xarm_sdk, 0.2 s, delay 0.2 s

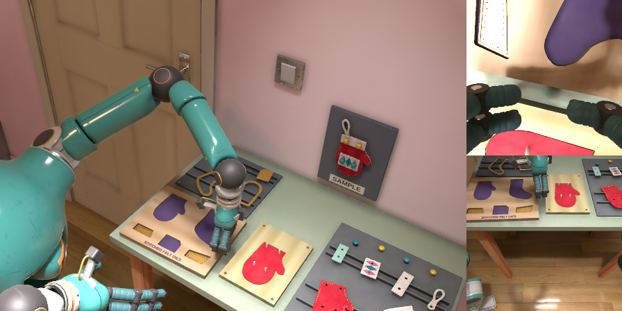R 406 -102 287, 26 76 -60, 96 -28 6, 126, tips 0 -75 146, 12 74 147, -12 74 147. L 503 251 41, 0 -2 -100, 8 100 -2, 34, tips 0 26 130, 12 -25 131, -12 -25 131. Base. Camera 711 -595 1053, -18 75 -64, 96 27 4
right.set_servo_cartesian([406.0, -101.9, 286.8, 174.1, -52.8, 78.5])
right.set_gripper_position(850)
right.move_thumb(0.0, -74.9, 145.6)
right.move_index(11.5, 73.6, 146.7)
right.move_middle(-11.5, 73.6, 146.7)
left.set_servo_cartesian([503.3, 250.5, 40.8, -179.1, 0.0, 175.3])
left.set_gripper_position(231)
left.move_thumb(0.0, 26.0, 129.8)
left.move_index(11.5, -25.3, 130.6)
left.move_middle(-11.5, -25.4, 131.0)
base.move(0.0, 0.0, 0.0)

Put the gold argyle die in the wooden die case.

right.set_servo_cartesian([406.3, -101.5, 286.8, 174.1, -52.8, 78.6])
left.set_servo_cartesian([513.0, 339.7, 40.2, -179.2, -0.4, 199.1])
left.set_gripper_position(278)
left.move_thumb(0.0, 30.3, 129.9)
left.move_index(11.5, -28.6, 130.6)
left.move_middle(-11.5, -28.7, 131.0)
base.move(0.2, 0.1, 0.0)
